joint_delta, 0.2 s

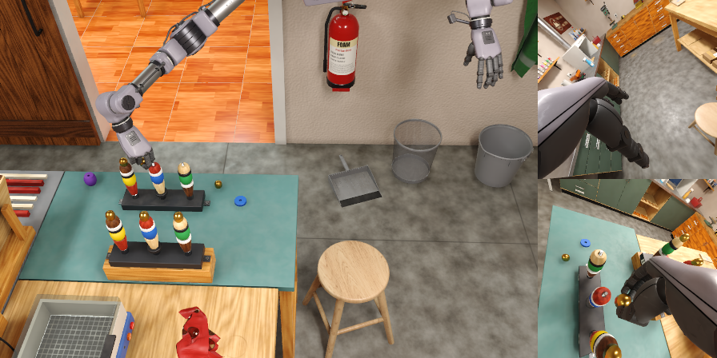R joints 25 58 39 76 -79 -82, 359 -727 243, -16 -12 -98, 79 58 -20, 21, tips 15 27 124, 22 64 125, 5 63 125, -12 43 56, -28 40 51. L joints 4 74 125 -122 71 -144, 418 341 433, 0 0 -100, -100 0 0, 96, tips 15 12 123, 26 -105 124, 5 -106 125, -16 -106 122, -40 -102 103. Torso joints 801. Base. Camera 1669 -508 1482, -67 10 -73, 19 98 -5

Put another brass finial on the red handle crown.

R505497494494501495485t500514496i499494498m500492497r500500500l500500500 B500500500
